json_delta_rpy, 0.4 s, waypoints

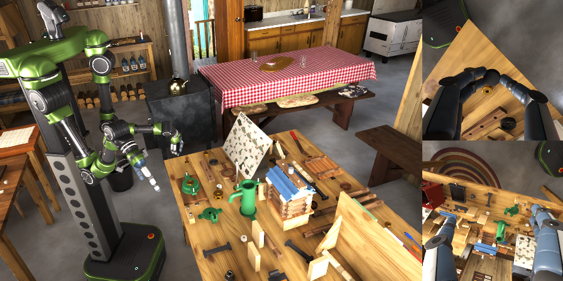R 522 -367 447, 29 0 -96, -69 69 -21, 126, tips 0 -75 146, 12 74 147, -12 74 147. L 373 369 69, -1 2 -100, 37 93 1, 21, tips 0 20 145, 12 -19 147, -12 -18 147. Base. Camera 978 -1189 1190, -20 82 -54, 98 19 -7

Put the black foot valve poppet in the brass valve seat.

{"right": {"position": {"x": 0.4, "y": -0.1, "z": -0.2}, "thumb": {"thumb_x": 0.0, "thumb_y": 0.1, "thumb_z": 0.0}, "index": {"index_x": 0.0, "index_y": -0.1, "index_z": 0.0}, "middle": {"middle_x": 0.0, "middle_y": -0.1, "middle_z": 0.0}}, "left": {"position": {"x": 81.9, "y": -131.2, "z": 87.3}, "rotation": {"roll": 0.0, "pitch": 3.1, "yaw": -21.6}, "grip": 0.05, "thumb": {"thumb_x": 0.0, "thumb_y": -7.6, "thumb_z": -2.7}, "index": {"index_x": 0.0, "index_y": 7.1, "index_z": -2.0}, "middle": {"middle_x": 0.0, "middle_y": 6.8, "middle_z": -2.2}}, "base": {"forward": -0.2, "left": 0.0, "turn_left": 0.0}}
